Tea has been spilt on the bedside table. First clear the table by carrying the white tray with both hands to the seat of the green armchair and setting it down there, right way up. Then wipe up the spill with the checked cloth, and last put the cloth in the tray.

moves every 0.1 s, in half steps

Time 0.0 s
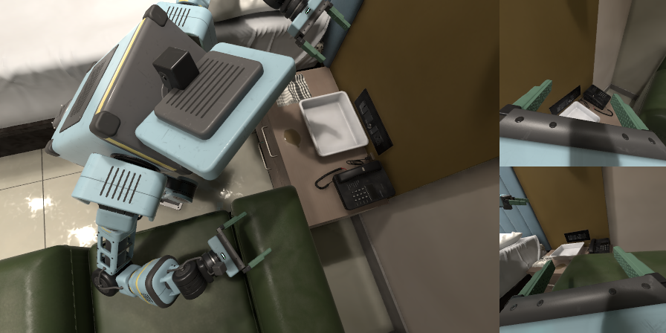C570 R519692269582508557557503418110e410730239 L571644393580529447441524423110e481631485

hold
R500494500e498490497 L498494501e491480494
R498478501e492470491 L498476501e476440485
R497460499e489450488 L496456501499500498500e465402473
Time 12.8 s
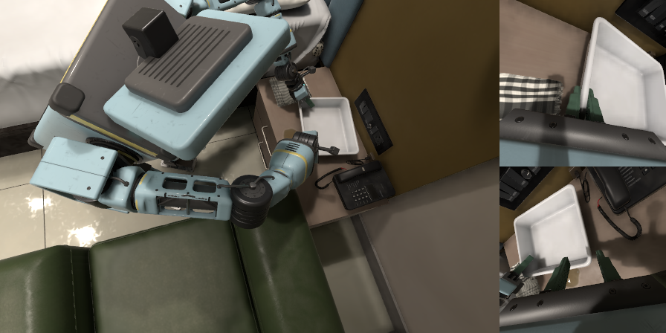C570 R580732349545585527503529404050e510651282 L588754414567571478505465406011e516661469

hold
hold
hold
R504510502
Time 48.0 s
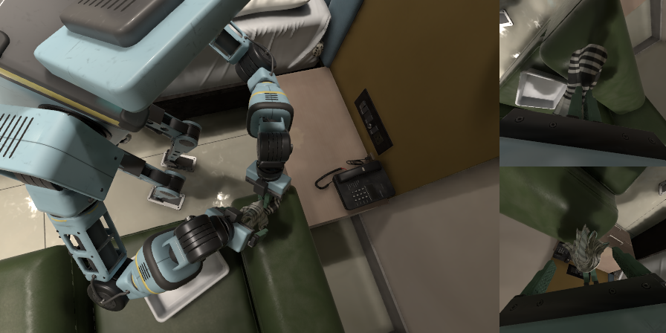C570 R510676273545585526419526553105e432680237 L524690288500589455581474447006e516660386

hold
hold
R504510502
R509520506
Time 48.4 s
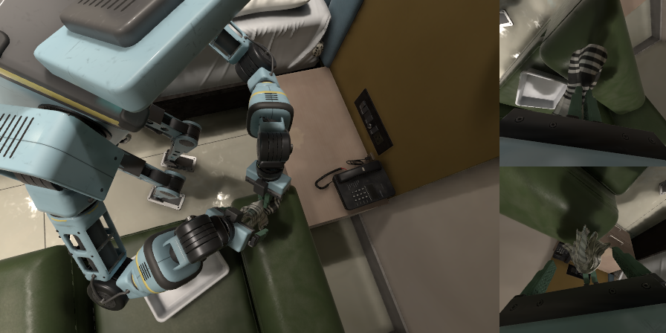C570 R511678274545585526419526553105e432680237 L524690288500589455581474447006e516660386

R518534512
R524546515
R526552517
R526550517
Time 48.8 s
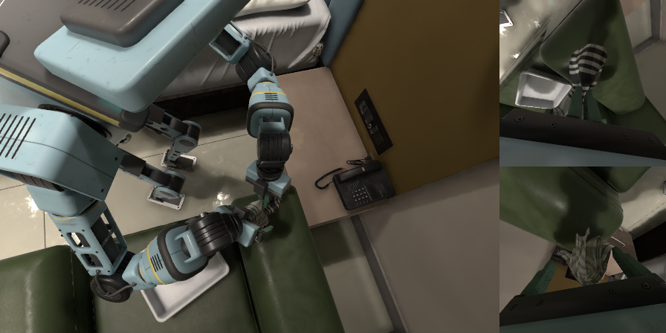C570 R516688277545586526419526553105e431683241 L524690288500589455581474447006e516660386

R521538513
R513524508
R505512504
hold
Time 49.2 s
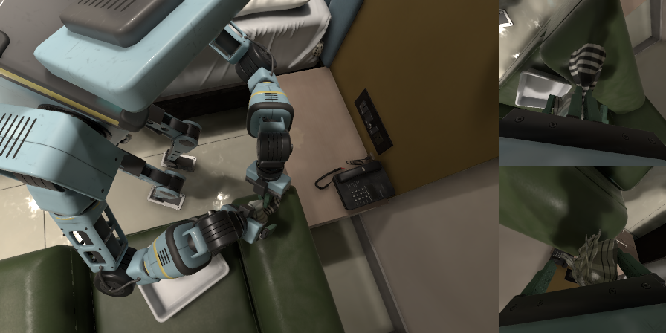C570 R518692278545586526419526553105e431685243 L524690288500589455581474447006e516660386

hold
R500500500501500502492
hold
hold
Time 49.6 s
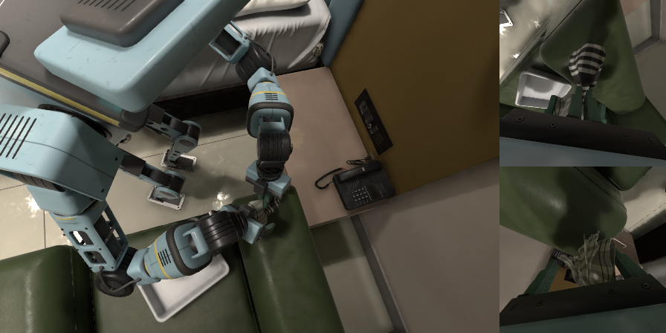C570 R518693278544586526419525553097e431685243 L524690288500589455581474447006e516660386

R500500500499502498492
hold
R500500500500500500492
hold
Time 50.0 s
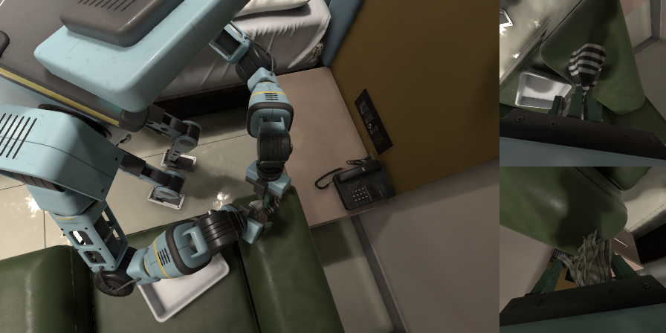C570 R518693278545586526419526553081e431685243 L524690288500589455581474447006e516660386

R500500500500500500492
hold
R500500500500500500492
hold
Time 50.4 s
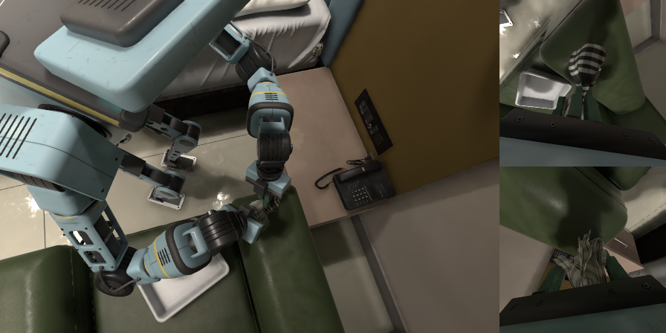C570 R518693278545586526420526553065e431685243 L524690288500589455581474447006e516660386

R500500500500500500492
hold
R500500500500500500492
hold
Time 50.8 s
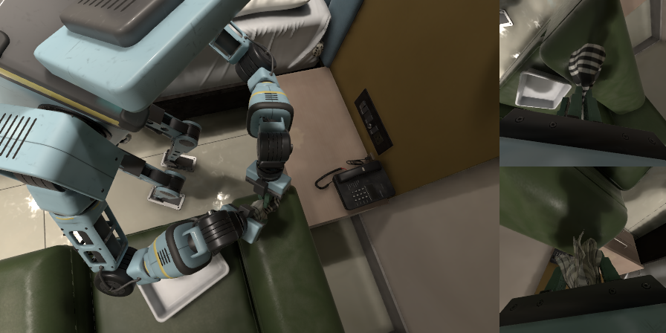C570 R518693278545586526420526553049e431685243 L524690288500589455581474447006e516660386

R500500500500500500492
hold
R500500500500500500492
hold
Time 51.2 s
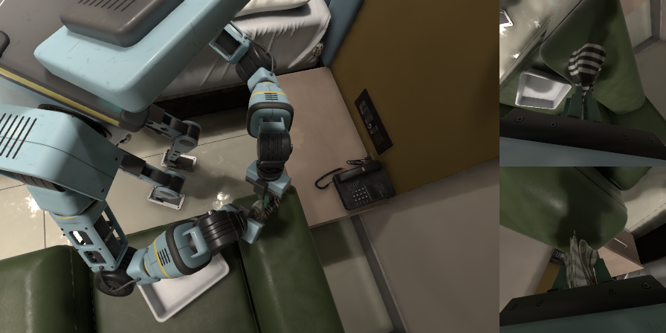C570 R518693278545586526420526553033e431685243 L524690288500589455581474447006e516660386

R500500500500500500492
hold
R500500500500500500492
hold
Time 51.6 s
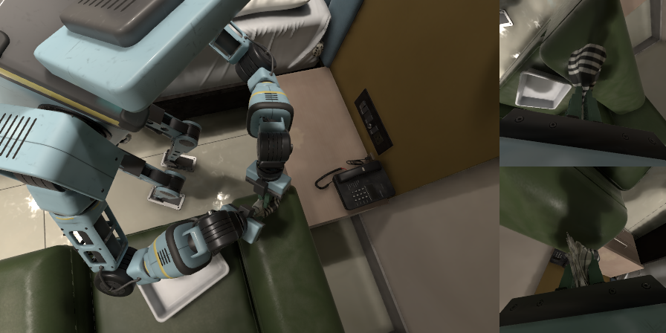C570 R518693278545586526420526553018e431685243 L524690288500589455581474447006e516660386

R500500500500500500492
hold
R500500500500500500495
hold
